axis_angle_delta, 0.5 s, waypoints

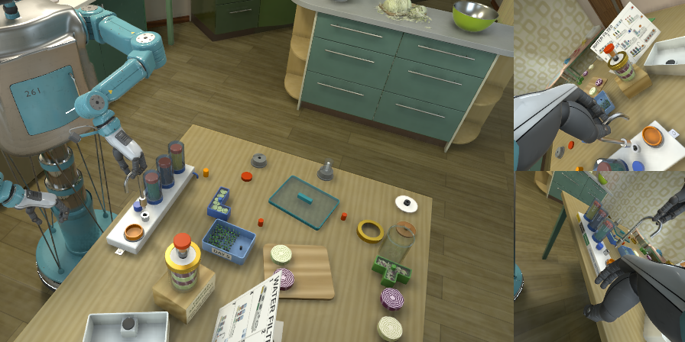R 399 -200 128, 0 1 -100, 45 89 0, 45, tips 15 17 124, 21 76 125, 4 77 125. L 539 14 285, 0 1 -100, -93 -37 -1, 5, tips 15 -33 124, 22 -54 125, 4 -53 125. Base. Camera 1329 -420 1146, -44 57 -69, 73 68 9

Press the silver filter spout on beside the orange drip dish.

right position: 0.0 0.1 0.0; rotation: -0.86 -0.50 -0.11 0.1; gripper: 4.5; thumb: 0.0 0.0 0.0; index: 0.1 0.0 0.0; middle: 0.0 0.0 0.0
left position: 0.0 0.2 0.0; gripper: 0.0; thumb: -0.1 -1.5 -0.5; index: -0.1 0.8 -0.3; middle: 0.0 0.7 -0.4
base: -0.1 -0.3 0.5
